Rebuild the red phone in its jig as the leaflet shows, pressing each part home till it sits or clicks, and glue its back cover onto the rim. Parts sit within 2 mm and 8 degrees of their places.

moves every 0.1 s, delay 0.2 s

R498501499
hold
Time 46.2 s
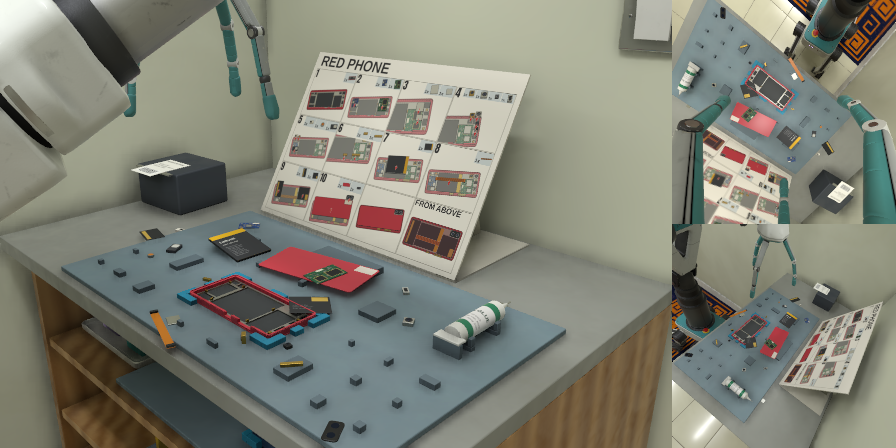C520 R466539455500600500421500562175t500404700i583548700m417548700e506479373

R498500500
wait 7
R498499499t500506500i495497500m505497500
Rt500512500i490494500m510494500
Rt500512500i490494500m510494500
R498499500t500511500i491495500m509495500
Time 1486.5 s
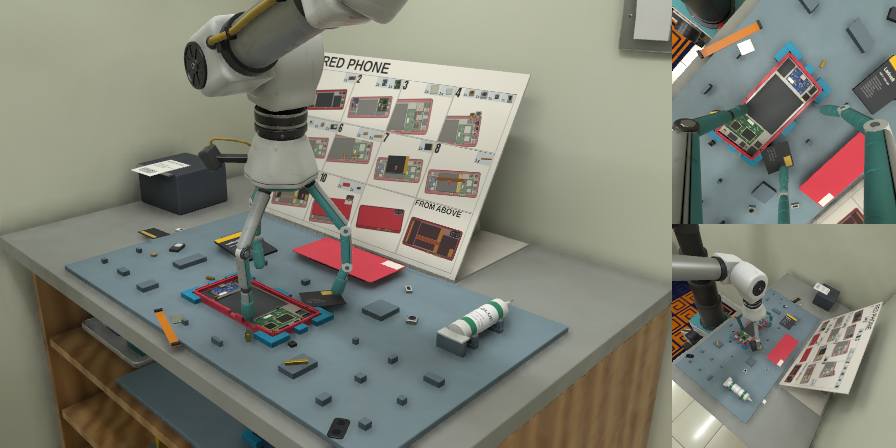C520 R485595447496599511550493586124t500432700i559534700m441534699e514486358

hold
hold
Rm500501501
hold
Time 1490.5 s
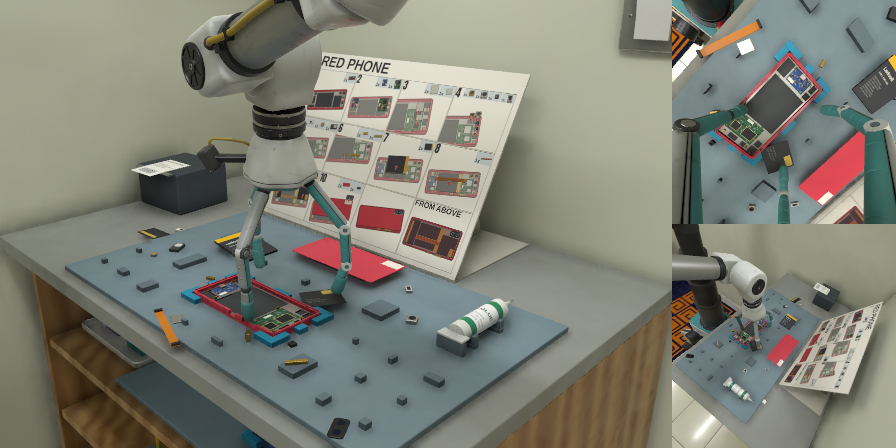C520 R485595447497599511551492586123t500432700i559534700m441534699e514487358

hold
R497501500t500501500m500499500
R498505500500500500500
R499509500500500501500
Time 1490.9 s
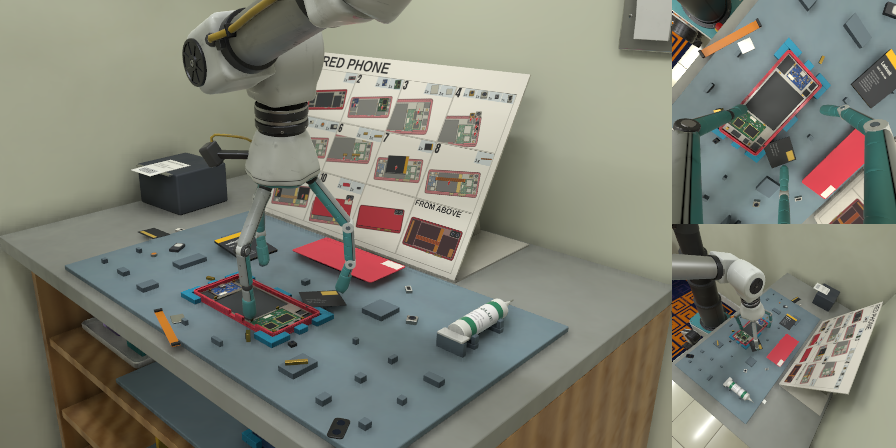C520 R486594446498599512553491584125t500431700i559534700m440535700e514486356

R498509500499498501500
R497508501499496500500
R497507500500496500500
R499506499
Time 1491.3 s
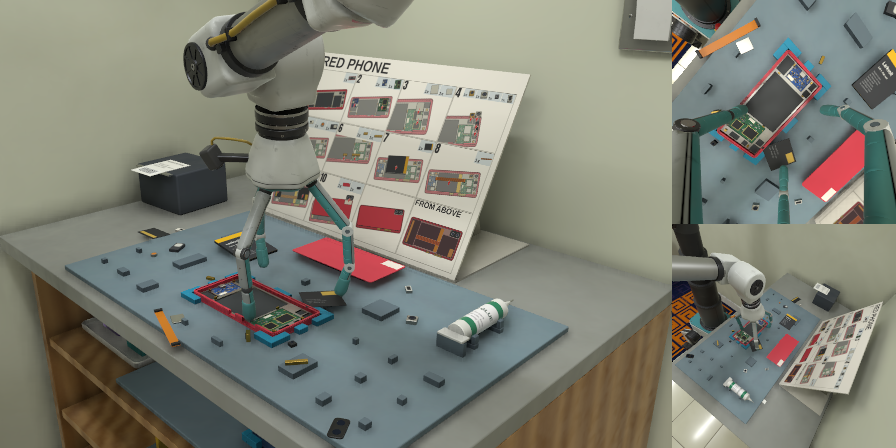C520 R486595446497599512553492584124t500432700i559534700m440534700e514487357

Rm501500500
hold
hold
hold
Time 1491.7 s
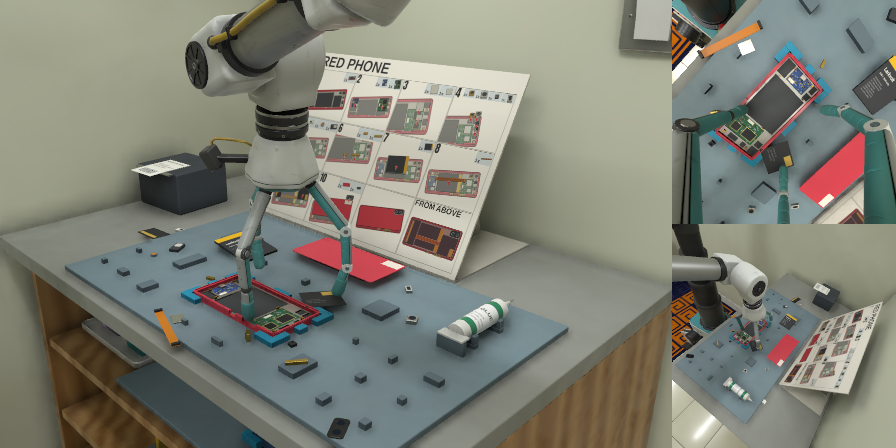C520 R485595447496599511550493586124t500432700i559534700m440534699e514487358

hold
R500505498501499499500m501501500
hold
hold
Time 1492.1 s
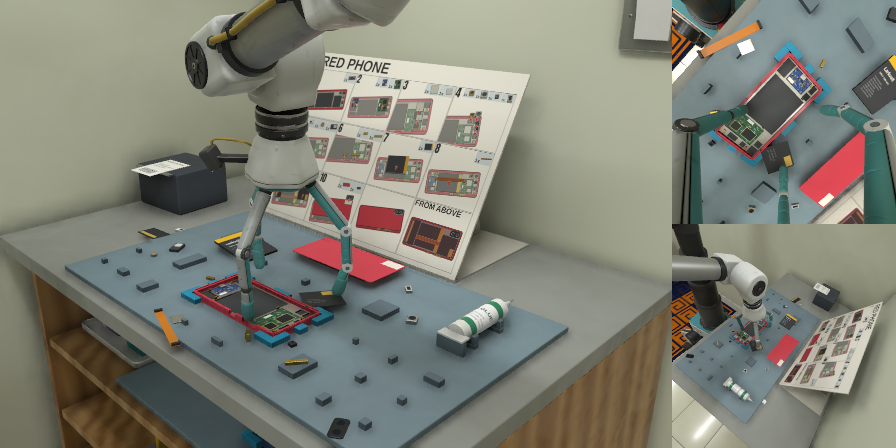C520 R485595447496599511550493586124t500432700i559534700m440534699e514487358

Rm502501501
hold
hold
R500506497
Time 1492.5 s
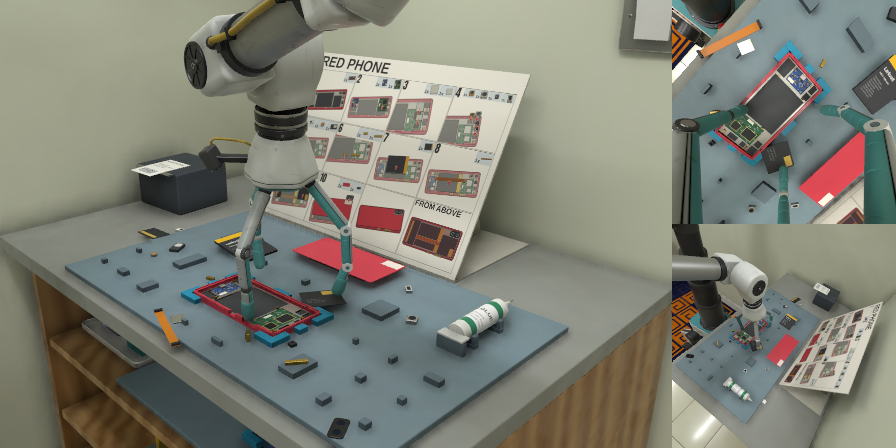C520 R485595447496599511550493586124t500431700i559534700m440534699e514487358

hold
hold
hold
hold
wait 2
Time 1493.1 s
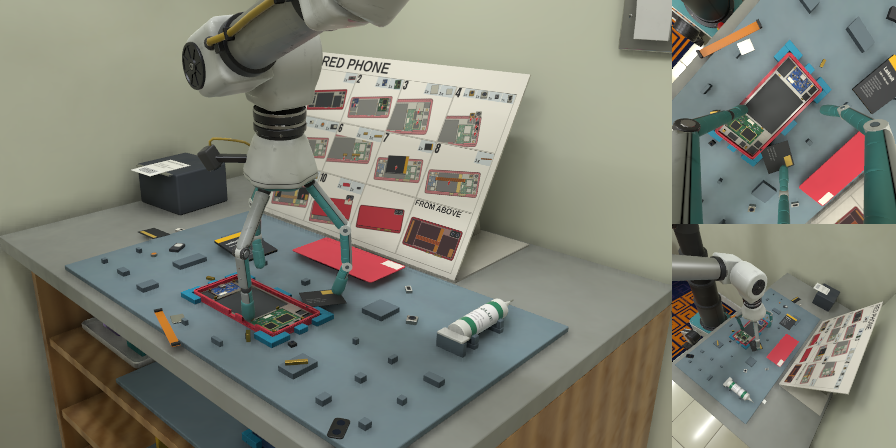C520 R485595447497599511551492586124t500432700i559534700m441534699e514487358

hold
R501501497501501500500
R502496496501503500500
R502495496501503500500
Rt500500499
Rm499499500
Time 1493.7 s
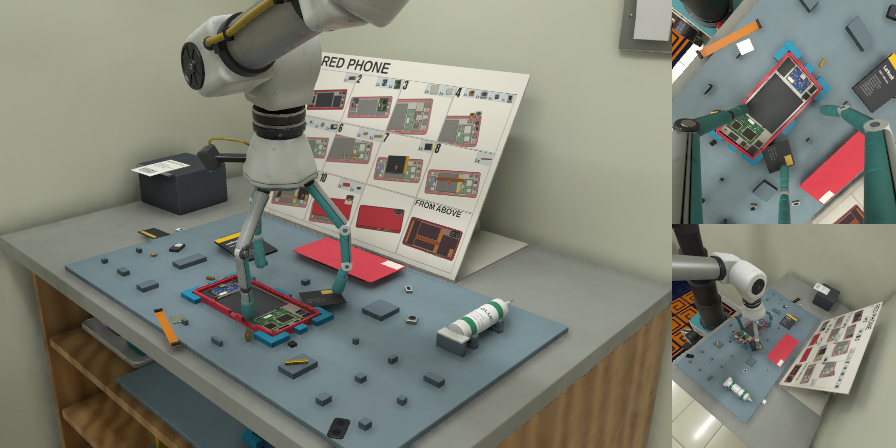C520 R486595446497599511552492585123t500432700i559534700m442535700e514487357

R497500500
R498505501t500500501
R498509500
R497510501499498500500
